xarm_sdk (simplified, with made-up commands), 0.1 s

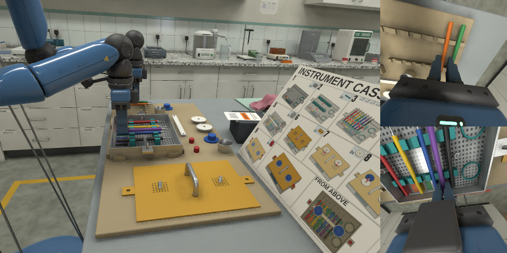R 376 -21 59, 0 0 -100, 0 -100 0, 9. L 425 313 58, 0 0 -100, -1 100 0, 17. Base. Camera 395 -731 355, 23 90 -38, 97 -23 6
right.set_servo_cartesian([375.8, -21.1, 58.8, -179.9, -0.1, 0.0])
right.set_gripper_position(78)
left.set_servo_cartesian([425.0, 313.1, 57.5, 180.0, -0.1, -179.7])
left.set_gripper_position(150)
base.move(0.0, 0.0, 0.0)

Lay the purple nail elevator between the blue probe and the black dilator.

right.set_servo_cartesian([375.9, -21.0, 55.6, -179.9, -0.1, -0.1])
right.set_gripper_position(0)
left.set_servo_cartesian([424.2, 313.3, 52.2, 180.0, -0.1, -179.7])
base.move(0.1, -0.1, 0.0)
